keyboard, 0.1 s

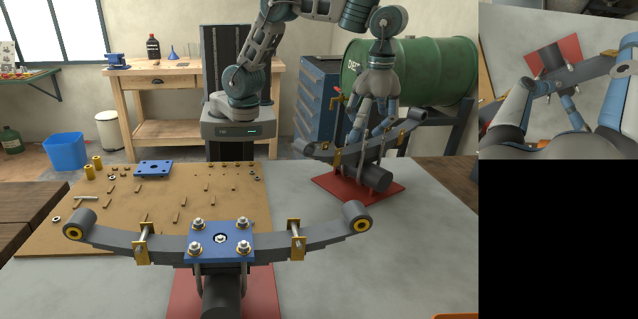R 342 301 742, 0 100 0, 78 0 -62, 21, tips 0 -20 158, 124 0 138, 0 20 158, -124 0 138. Base. Camera 487, -1 46 89, 100 2 0

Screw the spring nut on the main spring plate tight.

> f1 q10 x1
